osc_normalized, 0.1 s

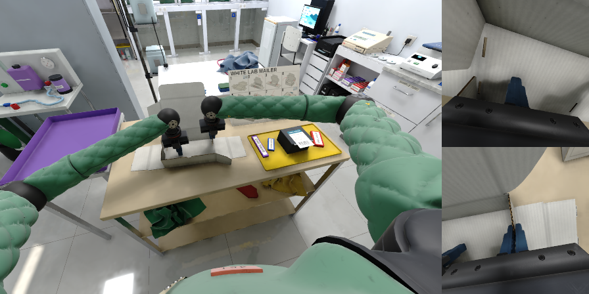R 719 -122 883, 24 -2 -97, -3 -100 1, 4. L 693 48 835, 0 -4 -100, -2 -100 4, 0. Base. Head -14 47. Camera 134 -21 1445, 66 -16 -73, -24 -97 0

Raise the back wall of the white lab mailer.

[0.003, -0.001, -0.057, 0.000, 0.000, 0.000, 0.93, 0.000, 0.000, 0.000, 0.000, 0.000, 0.000, 1.00, 0.000, 0.000, 0.000, 0.000, 0.000]
